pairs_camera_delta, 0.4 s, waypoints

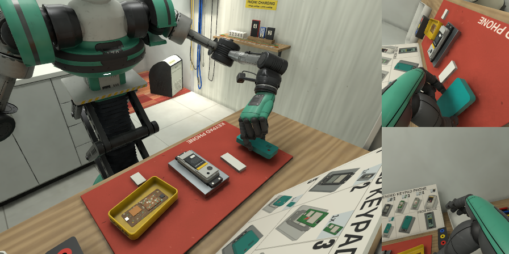R -357 -44 343, 83 47 30, 22 23 -95, 96, tips 15 -12 123, 21 106 124, 4 106 125, -13 107 122, -28 104 102. L 181 43 633, 23 93 29, 75 -36 55, 28, tips 15 -15 124, 14 -72 125, 6 -44 63, -10 -41 57, -22 -41 51. Base. Camera 425, 0 -84 -55

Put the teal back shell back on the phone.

R: position x=+0 y=+0 z=+0 | L: position x=-77 y=+2 z=-46 rotation rx=+0.5 ry=+0.5 rz=+0.1 grip=-15 thumb thumb_x=+1 thumb_y=-21 thumb_z=-4 index index_x=+3 index_y=+20 index_z=-5 middle middle_x=+0 middle_y=+0 middle_z=+0 ring ring_x=+0 ring_y=-2 ring_z=-1 little little_x=+0 little_y=+0 little_z=+0 | base forward=+0 left=+0 turn_left=+0.0
